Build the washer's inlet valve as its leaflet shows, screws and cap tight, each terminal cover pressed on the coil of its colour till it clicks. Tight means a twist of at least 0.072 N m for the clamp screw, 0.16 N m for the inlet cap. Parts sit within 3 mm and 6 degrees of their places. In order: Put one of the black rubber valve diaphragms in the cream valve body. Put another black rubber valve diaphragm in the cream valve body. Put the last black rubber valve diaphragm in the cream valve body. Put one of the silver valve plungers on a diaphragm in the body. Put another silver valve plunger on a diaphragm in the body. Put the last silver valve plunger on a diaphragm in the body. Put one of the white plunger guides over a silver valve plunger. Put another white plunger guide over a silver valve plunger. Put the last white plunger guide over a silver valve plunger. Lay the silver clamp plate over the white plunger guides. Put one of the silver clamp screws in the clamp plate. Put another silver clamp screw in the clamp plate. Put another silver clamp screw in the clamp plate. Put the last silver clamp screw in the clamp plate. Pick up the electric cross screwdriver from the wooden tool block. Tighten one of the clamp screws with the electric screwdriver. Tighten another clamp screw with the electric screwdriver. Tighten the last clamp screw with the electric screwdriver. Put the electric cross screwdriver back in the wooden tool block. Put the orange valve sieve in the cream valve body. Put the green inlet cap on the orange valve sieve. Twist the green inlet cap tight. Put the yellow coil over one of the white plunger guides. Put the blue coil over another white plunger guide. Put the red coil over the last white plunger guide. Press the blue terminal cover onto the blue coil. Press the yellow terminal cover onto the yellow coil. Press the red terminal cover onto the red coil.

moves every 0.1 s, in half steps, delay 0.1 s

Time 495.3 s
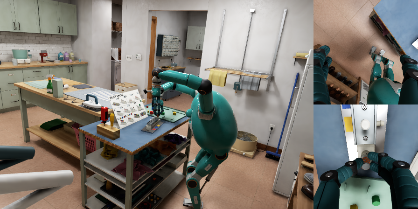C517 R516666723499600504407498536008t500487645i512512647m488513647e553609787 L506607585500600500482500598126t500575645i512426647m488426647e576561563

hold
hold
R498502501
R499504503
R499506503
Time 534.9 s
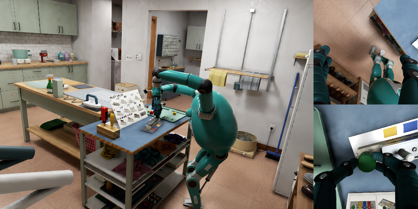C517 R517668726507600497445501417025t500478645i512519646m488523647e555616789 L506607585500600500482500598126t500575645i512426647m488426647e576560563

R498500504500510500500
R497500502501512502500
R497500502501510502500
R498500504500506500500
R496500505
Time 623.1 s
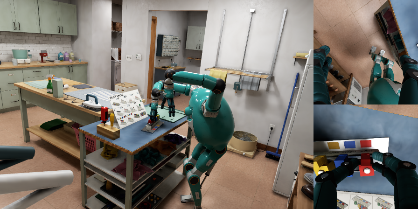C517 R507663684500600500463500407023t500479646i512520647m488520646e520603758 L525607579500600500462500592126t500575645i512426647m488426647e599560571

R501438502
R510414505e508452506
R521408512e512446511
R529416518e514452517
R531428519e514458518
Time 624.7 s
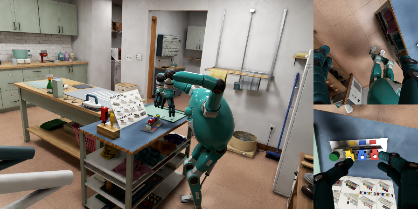C517 R515633689500600500463500407053t500464646i512534647m488534647e525587763 L525607579500600500462500592126t500575645i512426647m488426647e599560571

hold
hold
hold
hold
hold
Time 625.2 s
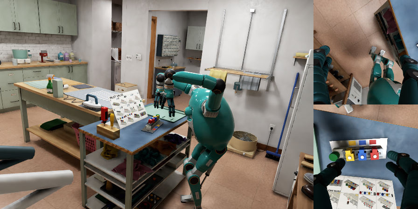C517 R515633689500600500463500407078t500452646i512548647m488547647e525587763 L525607579500600500462500592126t500575645i512426647m488426647e599560571

hold
hold
hold
hold
hold
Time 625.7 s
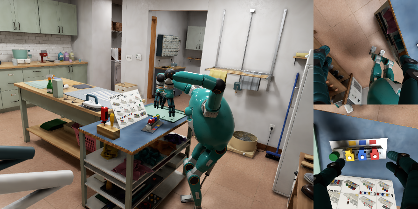C517 R515633689500600500463500407078t500452646i512548647m488547647e525587763 L525607579500600500462500592126t500575645i512426647m488426647e599560571

done
